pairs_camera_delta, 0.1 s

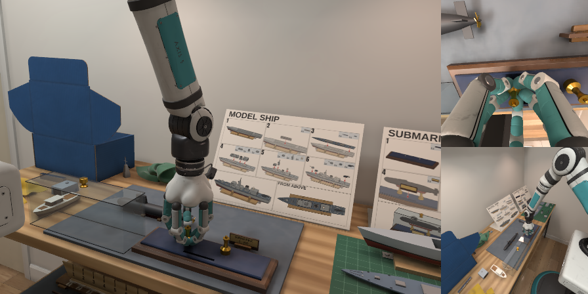R -71 195 711, -5 96 26, 16 27 -95, 14, tips 0 -15 146, 13 -8 145, 9 11 146, -4 15 144, -16 -4 146. Camera 421, 5 -96 -26

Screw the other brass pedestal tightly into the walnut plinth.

position x=-1 y=+1 z=+0 rotation rx=-0.2 ry=+2.3 rz=+0.6 grip=-14 thumb thumb_x=+1 thumb_y=+17 thumb_z=-10 index index_x=-15 index_y=+17 index_z=-13 middle middle_x=-17 middle_y=-14 middle_z=-14 ring ring_x=-1 ring_y=-25 ring_z=-13 little little_x=+26 little_y=-3 little_z=-16
